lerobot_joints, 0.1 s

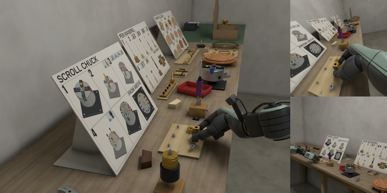R joints -5 3 74 -63 -64 155, 605 -147 34, 74 -25 -62, -32 -95 0, 6, tips 20 37 149, 21 73 150, 8 52 89, -14 49 80. Torso joints 785. Base. Camera 768 598 468, -1 -92 -38, -100 2 -2
{"j1.pos": -4.6, "j2.pos": 3.1, "j3.pos": 73.6, "j4.pos": -63.3, "j5.pos": -63.6, "j6.pos": 155.5, "grip.pos": 5, "thumb_x.pos": 19.6, "thumb_y.pos": 37.5, "thumb_z.pos": 148.5, "index_x.pos": 21.3, "index_y.pos": 73.3, "index_z.pos": 150.3, "middle_x.pos": 8.2, "middle_y.pos": 52.3, "middle_z.pos": 89.0, "ring_x.pos": -13.5, "ring_y.pos": 48.6, "ring_z.pos": 79.5, "t1.pos": 785.3, "forward.pos": 0.0, "left.pos": 0.0, "turn_left.pos": 0.0}

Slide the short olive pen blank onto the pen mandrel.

{"j1.pos": -4.6, "j2.pos": 3.1, "j3.pos": 73.5, "j4.pos": -63.3, "j5.pos": -63.6, "j6.pos": 155.5, "grip.pos": 2, "thumb_x.pos": 19.6, "thumb_y.pos": 41.9, "thumb_z.pos": 147.0, "index_x.pos": 21.8, "index_y.pos": 68.3, "index_z.pos": 148.3, "middle_x.pos": 8.2, "middle_y.pos": 52.3, "middle_z.pos": 88.1, "ring_x.pos": -13.5, "ring_y.pos": 48.6, "ring_z.pos": 78.6, "t1.pos": 785.3, "forward.pos": -0.1, "left.pos": 0.0, "turn_left.pos": 0.0}
